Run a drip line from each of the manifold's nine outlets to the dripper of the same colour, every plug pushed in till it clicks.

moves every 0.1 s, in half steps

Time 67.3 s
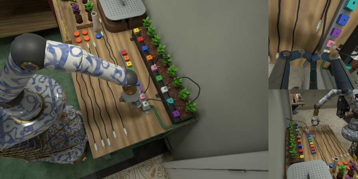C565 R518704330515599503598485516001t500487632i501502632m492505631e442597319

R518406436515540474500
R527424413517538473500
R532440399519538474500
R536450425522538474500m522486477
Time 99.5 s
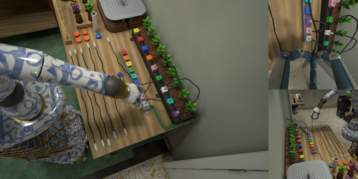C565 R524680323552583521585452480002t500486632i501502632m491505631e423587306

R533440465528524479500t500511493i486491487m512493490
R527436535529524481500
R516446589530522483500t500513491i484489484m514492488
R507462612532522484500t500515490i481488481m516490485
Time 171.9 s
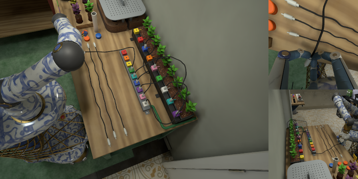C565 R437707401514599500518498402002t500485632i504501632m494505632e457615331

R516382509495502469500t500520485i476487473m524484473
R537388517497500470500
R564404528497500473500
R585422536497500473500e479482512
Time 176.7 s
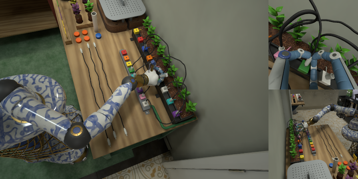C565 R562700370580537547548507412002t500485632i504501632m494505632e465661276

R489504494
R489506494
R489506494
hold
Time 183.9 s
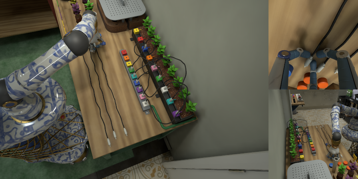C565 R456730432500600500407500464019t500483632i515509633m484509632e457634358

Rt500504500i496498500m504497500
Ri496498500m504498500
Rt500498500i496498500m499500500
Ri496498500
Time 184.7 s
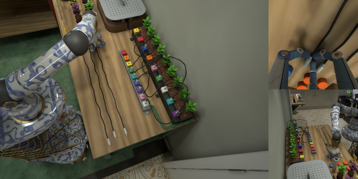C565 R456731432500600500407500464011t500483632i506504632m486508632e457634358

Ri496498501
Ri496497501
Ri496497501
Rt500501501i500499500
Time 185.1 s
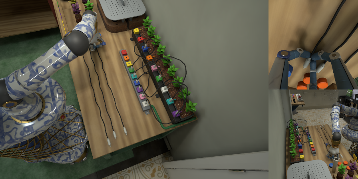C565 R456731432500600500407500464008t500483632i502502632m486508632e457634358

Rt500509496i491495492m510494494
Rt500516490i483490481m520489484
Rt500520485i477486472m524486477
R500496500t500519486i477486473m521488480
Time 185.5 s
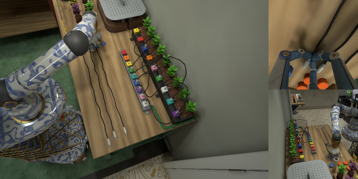C565 R456731432500600500407500464001t500487631i502501631m491505629e457634358

R500484500t500517488i478487477m519489483
R500464500t500514491i481489482m515492487
R500448500501498498500t500511494i485491488m511494491e495472486
R498428499501490488500t500509495i487492490m509495493e485452484
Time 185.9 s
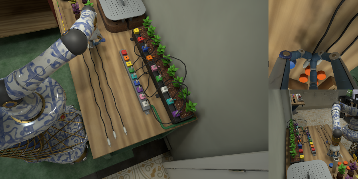C565 R456721432502600500408502462001t500487632i502502632m492505631e456630357

R498412499501480476500
R497398500499472467500i486491489m509494492
R500390500499468462500t500511493i485490487m511493491
R510388493497468460500t500513491i483489484m513492488
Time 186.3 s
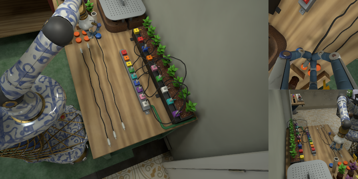C565 R456701432523597503418521446002t500486632i502502632m492505631e447614353

R526394482493468462500t500515489i480488480m516491485
R553420465489468464500t500517487i478487477m518489482
R577448453486470465500t500519486i476485474m520488480e481462451
R590474445483470465500t500520484i475484471m522487477e490474453
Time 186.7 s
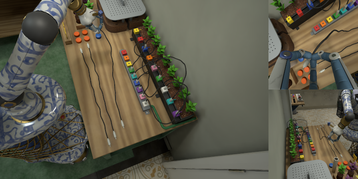C565 R470682423551586506445537425000t500488632i502502632m492505631e440602344

R596490441483472465500e493478455
R598496438482474467500t500519485i476485473m520488478
R598498438479474467500i475485472m521488478
R600498439478476469500t500520484i474484470m522487476
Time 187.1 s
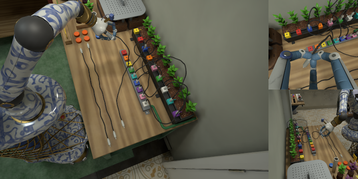C565 R493680410569572507472536411000t500488632i502502632m492505631e439598336

R598502441477476471500
R598514441476478472500
R592532446476480472500e527518483
R574564458476480472500e546538499
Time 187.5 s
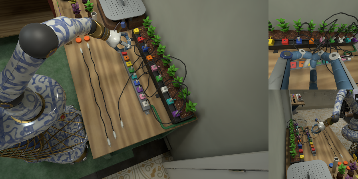C565 R514684398582557507493522403000t500488632i502502632m492505631e443600331

R553592472476480472500e557556517
R528594489473482473500
R511580498475482474500
R503558502479486477500
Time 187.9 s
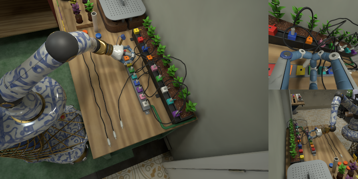C565 R520701396590542509509503400000t500488632i502502632m492505631e454613337

R500540503485490484500t500519485i475485473m521488478
R499522502492494491500t500515489i479487480m517490484
R497508500497498498500t500512492i483489485m513492489
Rt500510493i485491488m510494491
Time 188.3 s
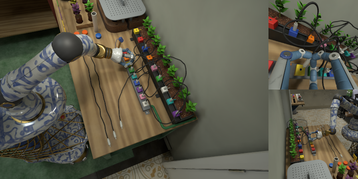C565 R520705396592537510513496401001t500487633i502502633m492505632e456618341

R500502500
hold
R498506499
R496510499503502500500
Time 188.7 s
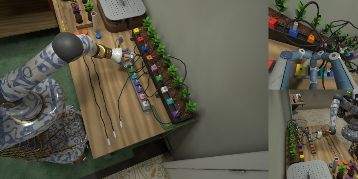C565 R520705396592538510513496401001t500487633i502503633m492505632e456618341

R494510501
R494510501
R497510500502500501500
R500510500
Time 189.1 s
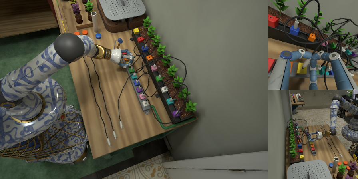C565 R519707396592538510512498401001t500487633i502503633m492505632e457619342

R500510500
R498510499
R494508498
R488504499
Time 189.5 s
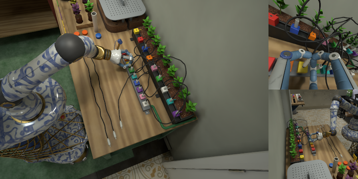C565 R518708396592537510512498401001t500487633i502503633m492505632e457620342

R486502499
R484504498t500513491i483489484m513492488
R484506498t500515489i481487481m516490485
R486506499t500517487i479486477m518489482
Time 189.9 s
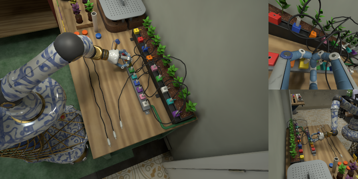C565 R515708396592538510512498401001t500487633i502502633m492505632e457619342

Rt500519485i477485474m520488479
Rt500520484i475484471m522487477
Ri476485472
Rt500517487i478486476m519489481
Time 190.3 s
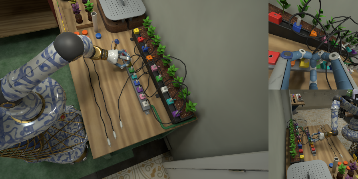C565 R514708396592538510512498401000t500488633i502502633m492505632e457619343

R500504500t500515489i480488481m516491485
R500510500t500512491i483489484m513492488
R500518500t500510493i486491488m510494491
R500522500t500507495i490493492m507496494
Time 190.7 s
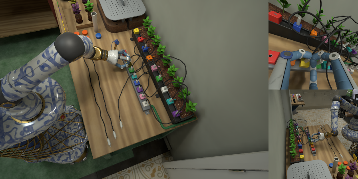C565 R514710396592537510512498401001t500487633i502503633m492505632e457620343

R500524500t500505497i493495495m503498497
R500522500
R500524500
Rt500507496i492494494m504496497
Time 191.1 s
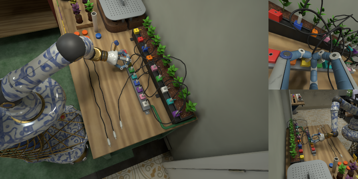C565 R514711396592537510512499401003t500486633i504503634m493507632e458622344

Ri490493493m504495497
R503510500t500508495i488493492m504495496
R503502500m505495495
R501502498t500509495i487492491m506495495
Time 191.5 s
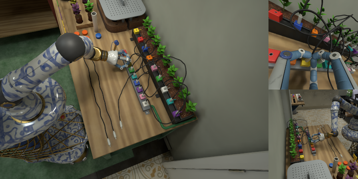C565 R514711396592537510512498401003t500486634i504502634m492506631e458621344

Rt500509494i487492490m507495494
R503504500t500509495i488493491m506495496
R503504500t500506496i491495494m502498498
hold
Rt500503497i497498496m499499499
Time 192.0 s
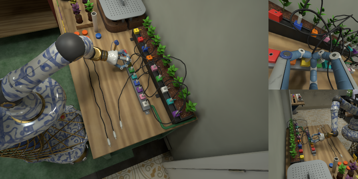C565 R514710396592538510512498401003t500486634i504502634m492506632e457621344

R501504498t500497498i507504498m494503500
Rt500493499i513508498m491505501
R501504498t500493500i514508499m491505501
hold
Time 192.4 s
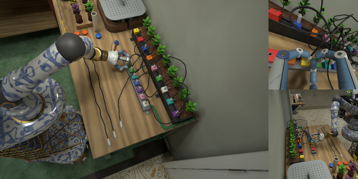C565 R514711396592538510512498401016t500482632i511507632m486509632e457621343

Ri505502501
hold
hold
R497498500
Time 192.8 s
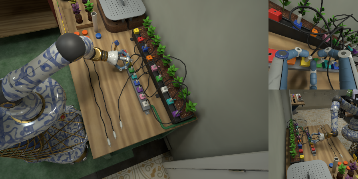C565 R514711395592538510512498401027t500478633i519510633m482511632e457621343

R491492498t500501500
R482484497i499500500
R472478497e486472489
R456470495
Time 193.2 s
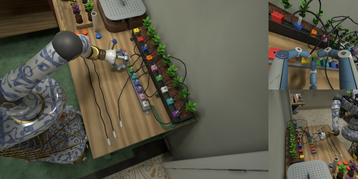C565 R510707395592538510512498401026t500479633i518510633m482511632e456618342

R442464487499498502500
R436454462491490516500
R442450430480480530500
R476464398472468541500
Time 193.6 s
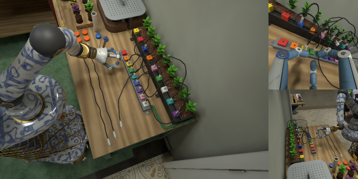C565 R498697387586548514520493402026t500479633i518510633m482511632e443601333

R512484382466458547500
R532496377466452547500
R537500376467450541500
R534500381472450531500
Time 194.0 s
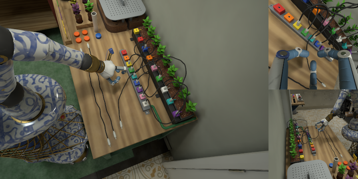C565 R501696365563574522551482416026t500479633i518510633m482511632e423586316

R528500389475452524500
R516508385475450521500
R506516375470448520500
R498522372467446521500
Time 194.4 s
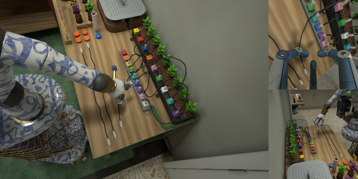C565 R506696340540588526581479445026t500479633i518510633m482511632e423587315

R490526378467446521500
R488550392467444521500
R491578411466444522500
R496588442469448522500
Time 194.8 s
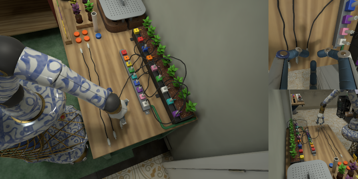C565 R503707312515598514599486493026t500479633i518510633m482511632e434592311

R499582474473454520500
R499566494481464516500
R500548503487476510500
R500528503494486505500
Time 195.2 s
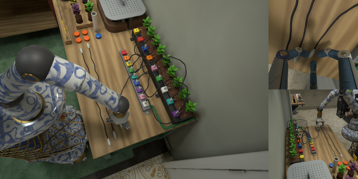C565 R503720308501600501598499522026t500479633i518510633m482511632e446601313

hold
hold
hold
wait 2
R500502503
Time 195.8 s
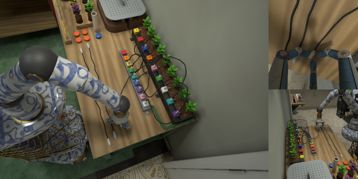C565 R503722308500600500597500524026t500479633i518510633m482511632e447602313

hold
hold
hold
R507520500500502500500
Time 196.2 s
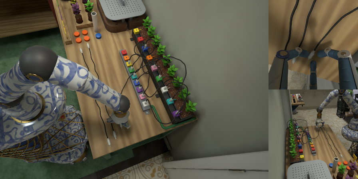C565 R503722309500600500597500524026t500479633i518510633m482511632e447602313

R513536502
R513538502
R506532502
R502526501
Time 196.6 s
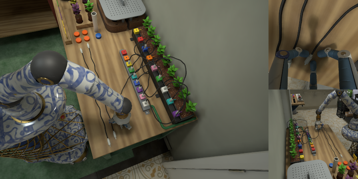C565 R505729309500600500597500523026t500479633i518510633m482511632e452606313

R500520500
R500512500
R498508499i501500500
Rt500499500
hold
Rt500502501i499499501m501499501
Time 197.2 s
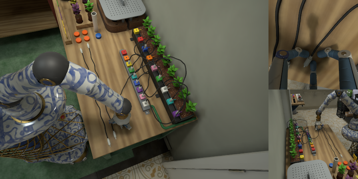C565 R505731309500600500597500523025t500479632i518510632m482511632e453607313

Rt500504501i497498501m503498501
hold
Rt500504501i496498501m504498501
Rt500503501i496498501m504498501
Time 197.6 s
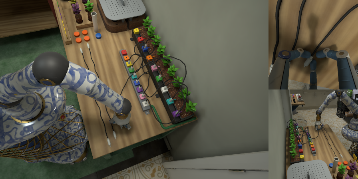C565 R505730309500600500597500523017t500484632i514508632m485509632e453607313

Rt500503500i496498500m504498500
Rt500498500i496498500m499500500
R500508500i496498500
Ri496498500
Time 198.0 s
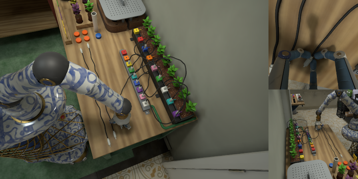C565 R505731309500600500597500523013t500484632i510506632m486508632e453607313

Ri497498501
Ri497498501
Ri497498501
Ri497498501
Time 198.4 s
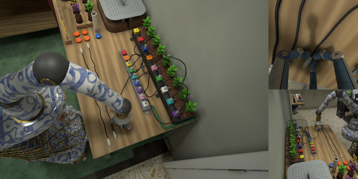C565 R505731309500600500597500523011t500483632i506504632m486508632e453607313

Ri497498501
Ri497498501
Ri496498501
Ri496498501
